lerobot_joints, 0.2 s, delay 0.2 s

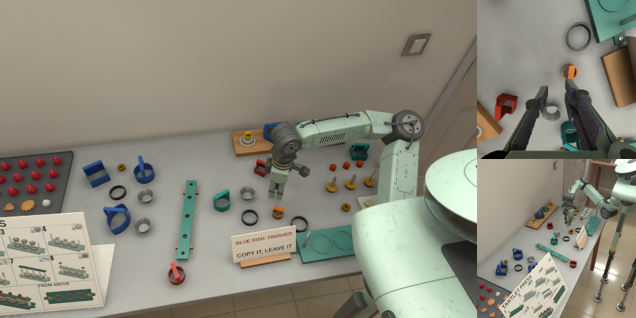R joints 31 110 -72 125 116 -93 32, 518 216 99, 1 0 -100, -91 42 -1, 30. Torso joints 619. Base. Camera -62 455 969, 64 -12 -76, -17 -99 1
{"j1.pos": 31.2, "j2.pos": 110.1, "j3.pos": -71.7, "j4.pos": 124.6, "j5.pos": 116.1, "j6.pos": -92.7, "j7.pos": 32.4, "grip.pos": 25, "t1.pos": 619.3, "forward.pos": 0.0, "left.pos": 0.0, "turn_left.pos": 0.0}

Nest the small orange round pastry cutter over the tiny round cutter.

{"j1.pos": 30.2, "j2.pos": 107.1, "j3.pos": -70.3, "j4.pos": 130.5, "j5.pos": 115.6, "j6.pos": -93.4, "j7.pos": 42.4, "grip.pos": 25, "t1.pos": 618.9, "forward.pos": 0.0, "left.pos": 0.2, "turn_left.pos": 0.0}
